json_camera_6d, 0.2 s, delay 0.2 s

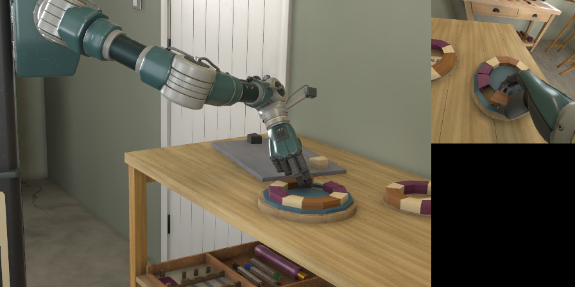R 214 82 1737, 38 87 33, -2 36 -93, 27, tips 15 25 124, 24 67 126, 6 67 125, -10 43 56, -22 42 51. Base. Camera 565, 2 -97 -25
{"arm": {"position": [0.214, 0.082, 1.737], "rotation": [0.926, -0.343, -0.157, -0.025, 0.361, -0.932], "gripper": 0.027, "thumb": [0.015, 0.025, 0.124], "index": [0.024, 0.067, 0.126], "middle": [0.006, 0.067, 0.125], "ring": [-0.010, 0.043, 0.056], "little": [-0.022, 0.042, 0.051]}, "base": [0.000, 0.000, 0.000]}

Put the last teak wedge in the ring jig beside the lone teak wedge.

{"arm": {"position": [0.214, 0.085, 1.741], "rotation": [0.929, -0.350, -0.119, -0.030, 0.248, -0.968], "gripper": 0.012, "thumb": [0.018, 0.045, 0.118], "index": [0.022, 0.055, 0.122], "middle": [0.006, 0.058, 0.122], "ring": [-0.010, 0.043, 0.056], "little": [-0.021, 0.042, 0.051]}, "base": [0.000, 0.000, 0.000]}
